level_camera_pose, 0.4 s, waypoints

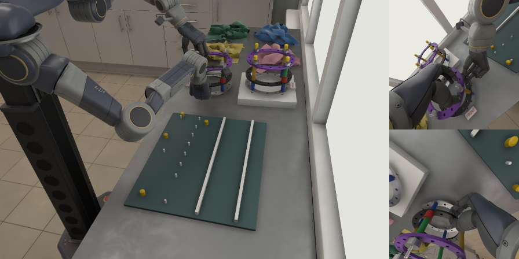R 27 588 1035, 19 31 93, -6 95 -30, 0, tips 15 39 123, 23 54 125, 6 53 126, -10 43 56, -22 42 51. L -22 493 1074, 0 100 0, -90 0 44, 35, tips 15 -22 124, 24 -72 125, 6 -72 125, -10 -40 66, -21 -39 59. Base. Camera 641, -3 62 79, 100 4 0
R507647509519531593494595470000t500500500i500500500m500500500r500500500l500500500 L494623519500600500410500544035t500500500i500500500m500500500r500500500l500500500 B500500500

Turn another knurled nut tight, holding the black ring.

R507647509519531593494595469000t501525489i499491497m498476482r500499500 L494623518500600500400500491036t499500500
